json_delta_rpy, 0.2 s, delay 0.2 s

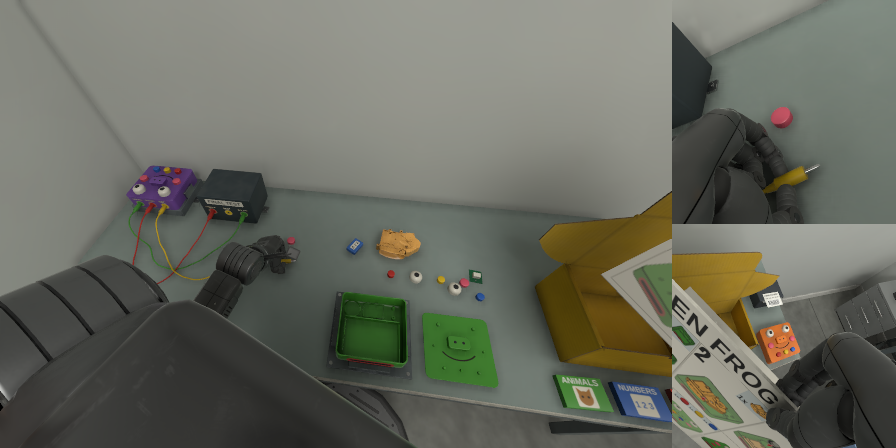R 317 -407 571, -19 12 -97, 84 -49 -23, 0, tips 16 40 124, 21 53 125, 5 51 124, -12 48 122, -27 51 108. L 315 356 -5, 12 -17 -98, -82 -57 0, 1, tips 18 -34 106, 19 -56 108, 7 -44 64, -9 -41 58, -21 -40 52. Base. Head 30 52. Camera 54 36 664, 53 31 -79, 50 -87 0

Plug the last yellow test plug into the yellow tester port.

{"right": {"position": {"x": 0.4, "y": 0.0, "z": -0.1}}, "left": {"position": {"x": -3.0, "y": 4.8, "z": 12.7}, "rotation": {"roll": 0.0, "pitch": 0.0, "yaw": 2.0}, "grip": 0.00, "thumb": {"thumb_x": -0.3, "thumb_y": 2.7, "thumb_z": 1.7}, "index": {"index_x": -0.5, "index_y": -2.7, "index_z": 0.9}, "middle": {"middle_x": 0.0, "middle_y": 0.2, "middle_z": -1.0}, "ring": {"ring_x": 0.4, "ring_y": -0.6, "ring_z": -0.9}, "little": {"little_x": -0.4, "little_y": -1.1, "little_z": -1.0}}}
